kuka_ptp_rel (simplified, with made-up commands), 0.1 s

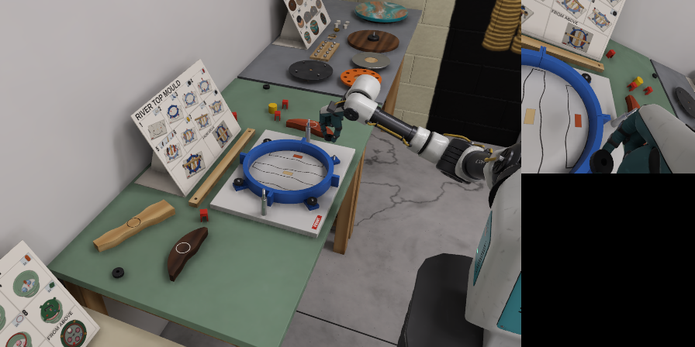R joints 22 53 89 35 -78 29, 493 -578 150, -1 1 -100, 85 -52 -1, 13, tips 15 27 124, 15 65 126, 7 45 62, -10 42 56, -22 41 51. Torso joints 371. Base. Camera 203 648 970, 31 -72 -61, -92 -39 -1

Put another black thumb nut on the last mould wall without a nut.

PTP_REL {A1 -0.52, A2 -1.47, A3 -2.70, A4 -2.67, A5 2.00, A6 1.43}
GRIP(0.0)
